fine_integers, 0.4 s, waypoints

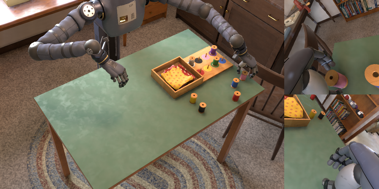R 472 -275 173, 7 5 -100, 81 57 9, 29, tips 15 25 124, 21 69 125, 4 69 125, -13 70 121, -27 72 110. L 707 427 43, 0 0 -100, -82 -57 0, 52, tips 15 -13 124, 24 -80 126, 7 -80 125, -10 -40 66, -21 -39 60. Base. Camera 1394 -838 1310, -52 40 -75, 57 82 4
47210,-27476,17269,14246,27479,1203,2945,1513,2457,12410,2110,6896,12535,379,6909,12494,-1277,6962,12127,-2732,7196,10952,70681,42697,4257,-27809,14599,-24,5206,1472,-1310,12420,2374,-8044,12553,657,-7988,12534,-1006,-3999,6605,-2121,-3889,5963,0,0,0

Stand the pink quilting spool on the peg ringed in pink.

47217,-27468,17272,14245,27480,1203,2929,1528,2447,12409,2109,6947,12463,382,6913,12490,-1274,6966,12124,-2727,7213,10953,70674,42695,4261,-27814,14598,-26,2291,1475,-2829,12431,2379,-6376,12565,657,-6419,12545,-1020,-4005,6555,-2089,-3881,5968,25,0,-1
